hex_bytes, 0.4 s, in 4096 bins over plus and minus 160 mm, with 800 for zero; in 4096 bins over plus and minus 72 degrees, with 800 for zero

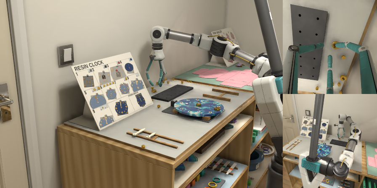R 92 520 1840, 1 100 -1, -57 1 82, 40, tips 0 -27 200, 23 13 200, -23 13 200. Base. Camera 1418, 0 30 95, 100 0 0

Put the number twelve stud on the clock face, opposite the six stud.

8308408487FE803819C60800800800800800800800800800800800800
